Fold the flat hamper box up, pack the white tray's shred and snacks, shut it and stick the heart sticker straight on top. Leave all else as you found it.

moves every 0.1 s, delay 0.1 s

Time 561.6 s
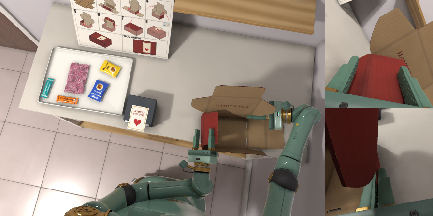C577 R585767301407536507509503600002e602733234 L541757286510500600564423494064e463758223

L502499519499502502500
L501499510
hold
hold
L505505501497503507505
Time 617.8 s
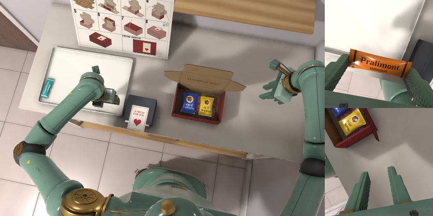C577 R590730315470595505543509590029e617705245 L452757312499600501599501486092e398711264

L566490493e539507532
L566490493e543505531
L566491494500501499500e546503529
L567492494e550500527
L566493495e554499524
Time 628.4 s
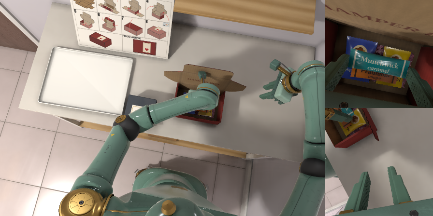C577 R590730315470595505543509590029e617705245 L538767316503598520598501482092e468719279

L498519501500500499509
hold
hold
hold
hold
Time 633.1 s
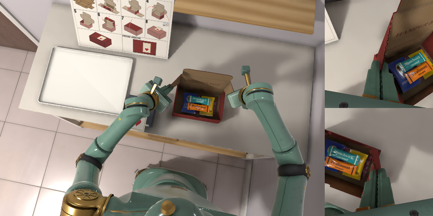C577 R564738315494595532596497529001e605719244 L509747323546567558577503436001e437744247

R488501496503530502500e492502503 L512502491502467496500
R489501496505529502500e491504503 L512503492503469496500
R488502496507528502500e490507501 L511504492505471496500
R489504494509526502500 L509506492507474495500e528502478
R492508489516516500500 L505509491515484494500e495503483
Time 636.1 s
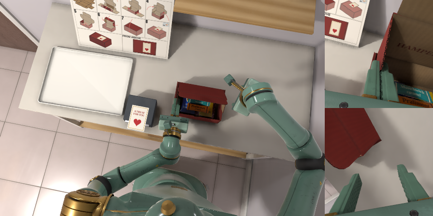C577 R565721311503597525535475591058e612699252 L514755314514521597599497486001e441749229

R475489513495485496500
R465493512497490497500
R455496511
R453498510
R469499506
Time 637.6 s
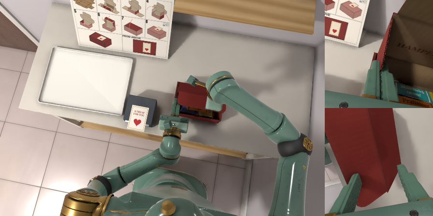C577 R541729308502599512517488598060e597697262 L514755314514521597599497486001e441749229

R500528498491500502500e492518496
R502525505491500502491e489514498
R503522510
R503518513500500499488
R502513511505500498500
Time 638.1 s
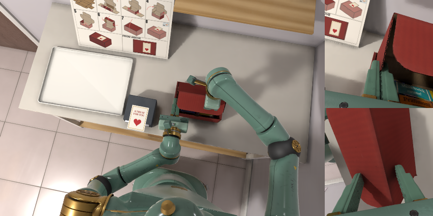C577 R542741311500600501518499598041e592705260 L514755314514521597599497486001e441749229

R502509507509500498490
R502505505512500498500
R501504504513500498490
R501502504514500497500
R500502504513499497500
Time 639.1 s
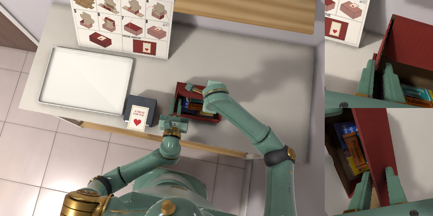C577 R542744315505596528517471594023e593713255 L514755314514521597599498486014e441749229

L500500497
L497496480
L491492466500500500508
L475489478499496500500
R500500498502500500500 L459489501499493501507e480497491
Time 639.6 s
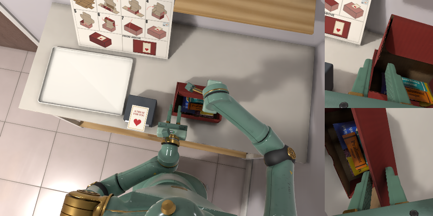C577 R542743315505596528517471594023e593713255 L509752305512521597599497488022e437749221

R500505495509500498500 L451490515498491502500e478495499
R499511491516500497500 L453491515498491502500e481495500
R498514488521500496500 L470493509499494502500
R498515488522500496500 L489497503500497501500
R498516490521500496500
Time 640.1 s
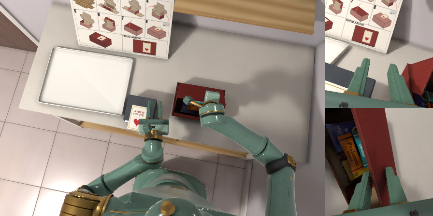C577 R542748311510584554515446583023e597722246 L491749310501524597600500499030e429747220

R498516491520500496500 L500500500
R498515493519500496500
R498513494517499497500
R499508496511499498500
hold
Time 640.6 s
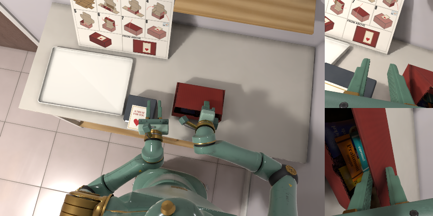C577 R541755308514563576511422562023e600727238 L491749310500524597600500499030e429747220

hold
hold
R500502495493500501510 L497497485502503505500
R499503491486500503516 L493495472504506511494
R498501491482500503500 L488497470506509519500
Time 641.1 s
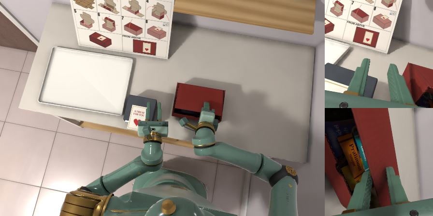C577 R541756305512572568513431571040e600728238 L489748303504521598599511494024e425746217

R498500493482500503504e493497508 L485500476508512525496e456482503
R499500495481500504500 L484502480509513528500e452477510
R499500496482500504517 L484502482510514528496
R499502495485500503500 L484503482510514528500
R499506493490500501517 L484503481509514528496
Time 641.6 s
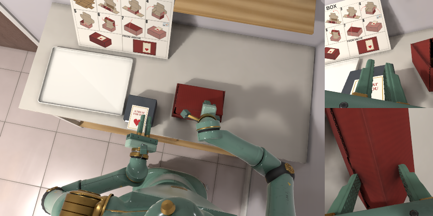C577 R540756303508589545515454587062e597726242 L482749294519511598581554478016e402734220

R498512491 L484503481509513527500
R498517489 L484503481509513527497
R499521491 L484504481509514527500
R500521495 L484504480509514528500
R500514498 L484505481509513527500e478467513
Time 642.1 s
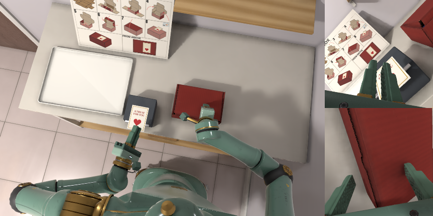C577 R539765299508590542516457589079e597729239 L473751283538510592538589474009e386716225

R500502499499500500496 L484505481509513527491
R500483502498500501500 L484505481510514527500
R501467507496501501478 L485505481509513526500
R502462516491501502500 L490503488505508516500
R502465525486500502474 L497501496502503506500
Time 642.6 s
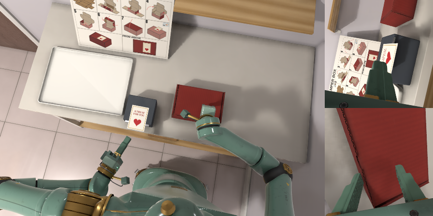C577 R540756302506593536517463592053e595725244 L465753274551517584492598485000e378701230

R503469532483500503500
R503471534482500504473
R504471535481500504500
R503472532482500504500
R502481520488501503500
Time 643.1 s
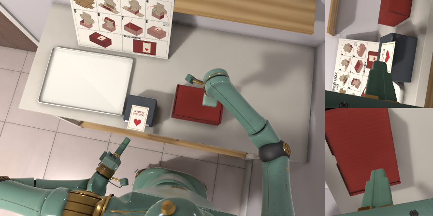C577 R541740319501600504517496598000e585706262 L465753274552517584491598485000e378701230

R501492507
L500499499
hold
L500501501500500500518
L504510509
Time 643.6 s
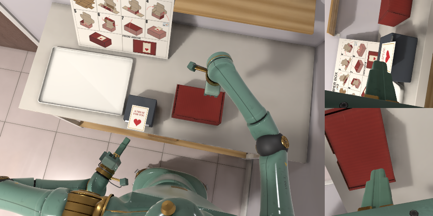C577 R542739321500600500518500598000e583703264 L465753275552517584491598485005e378701230

R500500500 L509519517500500500524
L512521521
L511517520500500500497
L510510518
L509504514
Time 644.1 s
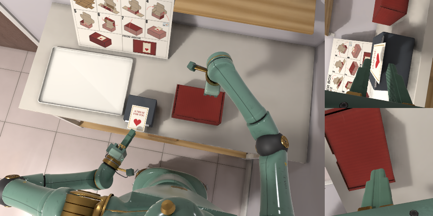C577 R541739321500600500518500598000e583703264 L471762285552516584491599486026e383711231

L506501508
L502500503
hold
L499499499500500500474
hold
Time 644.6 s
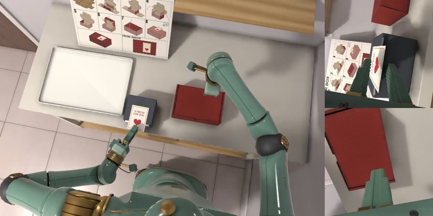C577 R542739321500600500518500598000e583703264 L472762287552517584491599486015e384712232

hold
hold
L500501498
L499500491
L497498483
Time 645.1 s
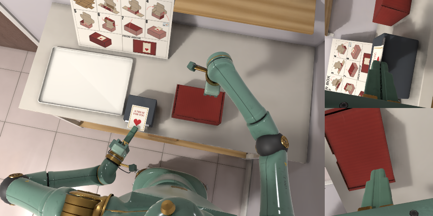C577 R542739321500600500518500598000e583703264 L472762286552516584492599486000e384712231

L495497478
L496495478
L496495479
L496494480
L496494480500500500500
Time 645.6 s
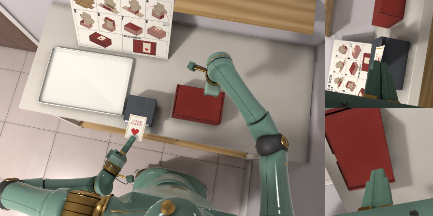C577 R542739321500600500518500598000e583703264 L470759275552517584491599485000e381709228

L496493480
L497489484
L498485488
L499481492
L500480494
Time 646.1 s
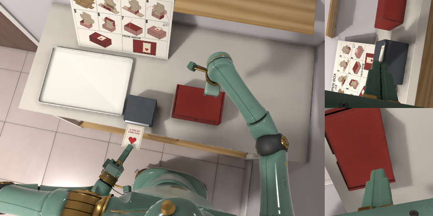C577 R542739321500600500518500598000e583703264 L468753267551518584491598485000e379704226

L500486496
hold
hold
hold
L523500511e511522502
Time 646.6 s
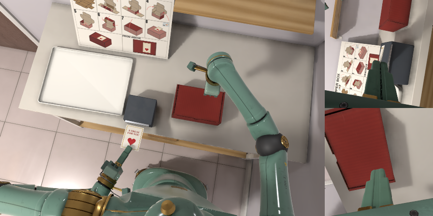C577 R542739321500600500518500598000e583703264 L468750266551517584491598485000e378702226

L545500522e524544502
L557499528e534554503
L557499528500500500500e540553506
L557498527e546549510
R500500499 L556499527500500500500e550544514
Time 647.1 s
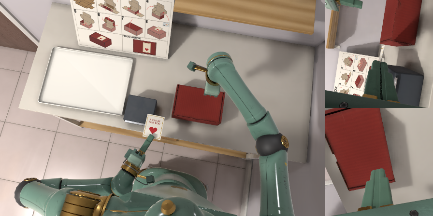C577 R541739321500600500518500598000e583703264 L495750280551517585491599486000e395727229

R500504499 L556500527e554538517
R500509498 L557500527e557533519
R500512498 L557499527499500500500e558526520
R500512498 L557500527499499500500e559520521
R500511498 L556500527
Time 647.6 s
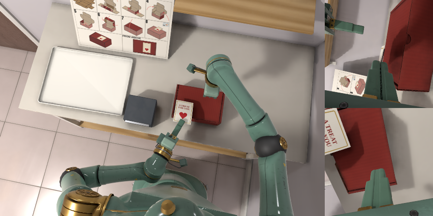C577 R542743320500600500518500598000e583706263 L525750294550517585492599485000e425743238

R500511498 L552500525
R500507499 L534500516
L513500506
hold
hold
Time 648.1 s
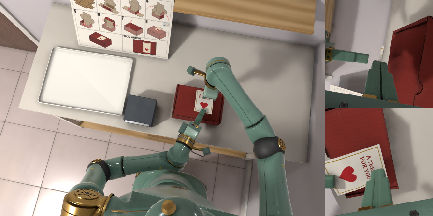C577 R541746320500600500518500598000e583707262 L539750301550517585492599485000e440746243

hold
hold
R500507499 L501506500
R500515499 L501511499
R500519499 L501514499
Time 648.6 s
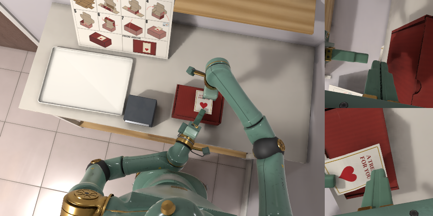C577 R542749320500600500518500598000e582709261 L539752301550517585491598485000e440746243

R500518499 L501514500
R500517499 L501514500
R500517499 L501513499
R500514499 L500508499
R499512499 L500503499
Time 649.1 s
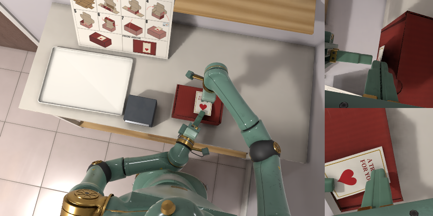C577 R542758320500600500518500598000e581713259 L540759301550517585492599485000e441746242

R499510500
R500509500
R500506499
R501504499500500499500
hold
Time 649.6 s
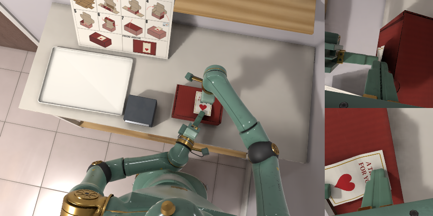C577 R541761320500600500518500598000e580714258 L540759301550517585492599485000e441746242

hold
L500498500500500500514
L500496499500500500512
L497496495
R500502500 L492497490
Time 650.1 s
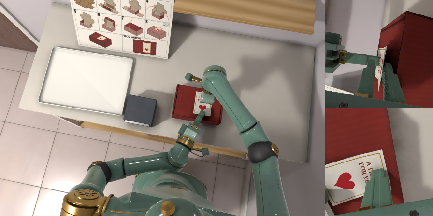C577 R541761320500600500518500598000e580714258 L539758300550517585492598485012e440746241

R500497500 L483497487
R500492498500500500500 L474495488500500500508e473496495
R498491489 L463491493
R496496481e508510491 L454486500501500500521
R497505484 L449480508
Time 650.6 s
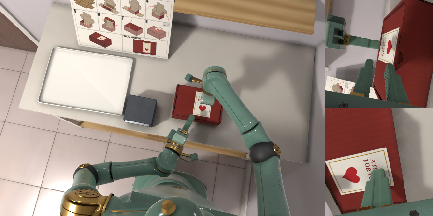C577 R541759316500600501518499598000e583715257 L524754296550518585491598485034e424743239

R499510494 L447474514501500500516
R500508499 L447470517
L453470516e454465510
R500496499 L471480510e472476508
R500492498 L489492505
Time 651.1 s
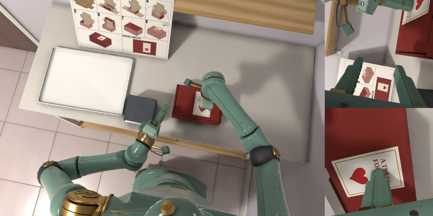C577 R540761314500600500518500598000e583717255 L500742303550517585491598485050e401728243

R499492489
R497497481
R497505484
R498510493
R500509499
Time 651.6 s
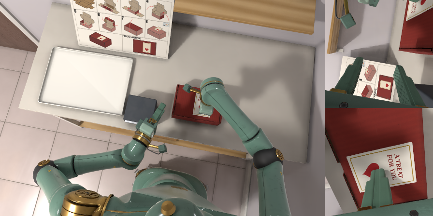C577 R539761309500600500518500598000e585719253 L500741303550517585491599485050e401728243

R500502500
R500496500
R500491498
R498492488
R496498479 L500499499
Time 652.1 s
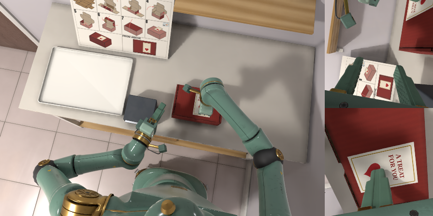C577 R539759307500600500518500598000e587719253 L500741304550517585491599485050e401728243

R497506483e503509491
R499510493e498509493
R500508499
hold
hold
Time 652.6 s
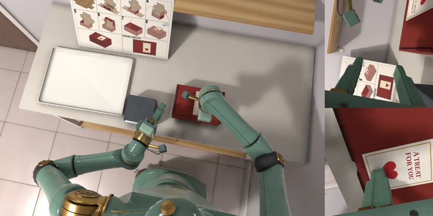C577 R538762303500600500518500598000e587722250 L500741303550517585491599485050e401728243

hold
hold
hold
L500500501
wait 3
R505484500500500500514
R512466499500500500522
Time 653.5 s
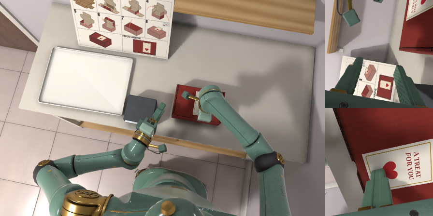C577 R540757303500600500518500598021e589721251 L500742304550517585492599485050e401728243

R525458498
R538463496500500500519
R547465496e544468497
R550465497499500500519
R550465497
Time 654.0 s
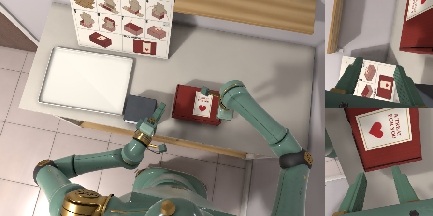C577 R561739301500600501518499598060e608706251 L500741304550517585491599485050e401728243

R546468496
R530479497
hold
hold
R500499500
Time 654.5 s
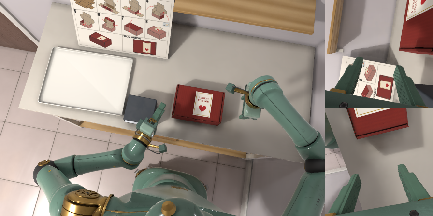C577 R571732300500600500518500598060e617698248 L500742304550517585491599485050e401728243

hold
hold
hold
hold
hold
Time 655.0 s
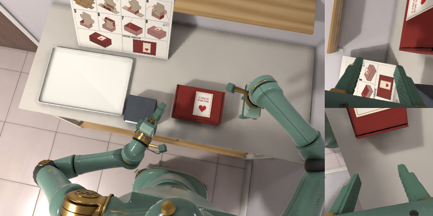C577 R571732300500600500518500598060e617698248 L500741304550517585491599485050e401728243

hold
hold
hold
hold
hold
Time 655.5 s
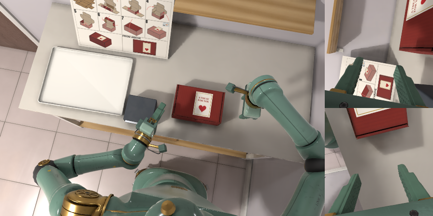C577 R571732300500600500518500598060e617698248 L500741304550517585491599485050e401728243

done
